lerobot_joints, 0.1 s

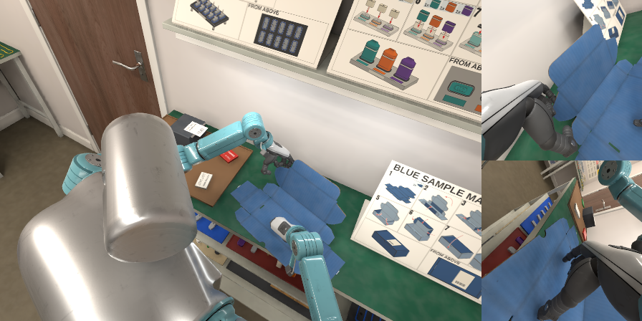R joints 41 37 -53 112 50 -55 -44, 478 -78 844, 49 1 -87, 1 100 1, 68, tips 15 -12 122, 15 101 125, 6 43 74. L joints 58 12 -33 83 41 -88 21, 582 74 932, -21 -17 -96, -93 34 14, 31, tips 16 -15 107, 16 -79 108, 6 -44 75. Torso joints 292. Base. Camera 17 -292 1741, 48 46 -75, 72 -69 3
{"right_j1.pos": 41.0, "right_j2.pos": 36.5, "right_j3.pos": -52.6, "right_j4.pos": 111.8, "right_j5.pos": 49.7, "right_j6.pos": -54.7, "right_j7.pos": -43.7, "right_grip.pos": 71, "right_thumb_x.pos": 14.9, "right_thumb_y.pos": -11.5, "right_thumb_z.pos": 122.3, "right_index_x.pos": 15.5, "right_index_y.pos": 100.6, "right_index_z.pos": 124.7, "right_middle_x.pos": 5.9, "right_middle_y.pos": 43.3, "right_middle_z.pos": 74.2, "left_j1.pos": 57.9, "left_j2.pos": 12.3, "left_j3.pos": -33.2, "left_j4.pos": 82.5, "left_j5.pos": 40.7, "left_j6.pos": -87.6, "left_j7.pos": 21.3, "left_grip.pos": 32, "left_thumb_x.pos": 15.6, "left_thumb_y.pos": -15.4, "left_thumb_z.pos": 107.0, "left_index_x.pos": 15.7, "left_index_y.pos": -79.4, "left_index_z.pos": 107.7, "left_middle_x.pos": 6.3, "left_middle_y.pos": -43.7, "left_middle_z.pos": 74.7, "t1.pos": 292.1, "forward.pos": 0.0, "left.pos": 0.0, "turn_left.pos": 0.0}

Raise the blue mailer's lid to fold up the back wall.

{"right_j1.pos": 40.7, "right_j2.pos": 36.3, "right_j3.pos": -53.0, "right_j4.pos": 110.4, "right_j5.pos": 49.7, "right_j6.pos": -54.3, "right_j7.pos": -44.4, "right_grip.pos": 56, "right_thumb_x.pos": 19.2, "right_thumb_y.pos": -7.9, "right_thumb_z.pos": 123.0, "right_index_x.pos": 17.8, "right_index_y.pos": 90.0, "right_index_z.pos": 127.8, "right_middle_x.pos": 5.9, "right_middle_y.pos": 43.3, "right_middle_z.pos": 74.1, "left_j1.pos": 52.4, "left_j2.pos": 15.6, "left_j3.pos": -30.4, "left_j4.pos": 94.2, "left_j5.pos": 44.0, "left_j6.pos": -88.3, "left_j7.pos": 22.0, "left_grip.pos": 31, "left_thumb_x.pos": 15.8, "left_thumb_y.pos": -15.2, "left_thumb_z.pos": 107.0, "left_index_x.pos": 15.6, "left_index_y.pos": -76.6, "left_index_z.pos": 106.9, "left_middle_x.pos": 6.3, "left_middle_y.pos": -43.7, "left_middle_z.pos": 74.8, "t1.pos": 291.6, "forward.pos": -0.1, "left.pos": 0.1, "turn_left.pos": 0.0}
